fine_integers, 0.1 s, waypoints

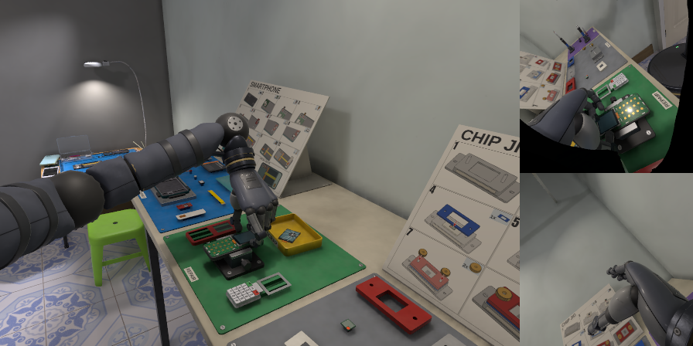R 531 -84 284, 52 85 9, 76 -51 41, 96, tips 15 -12 123, 21 106 124, 4 106 125, -13 107 122, -28 104 102. L 456 524 37, -5 -3 -100, -24 97 -2, 28, tips 16 -17 107, 16 -76 108, 6 -44 73, -10 -40 63, -22 -40 57. Camera 314 -10 406, 28 88 -38, 95 -30 1
53104,-8397,28415,-14051,-12282,-19584,9600,1492,-1201,12307,2112,10563,12425,394,10631,12533,-1256,10666,12163,-2815,10435,10224,45555,52446,3685,3703,-30648,348,2818,1575,-1685,10684,1615,-7617,10750,620,-4389,7280,-972,-3986,6318,-2172,-4007,5697

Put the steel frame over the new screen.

53095,-8405,28414,-14051,-12282,-19582,9600,1492,-1200,12307,2113,10562,12425,393,10631,12533,-1256,10666,12164,-2815,10434,10224,45567,52450,4056,3706,-30648,347,2811,1580,-1719,10687,1584,-7708,10756,620,-4423,7346,-977,-4033,6440,-2099,-3917,5852
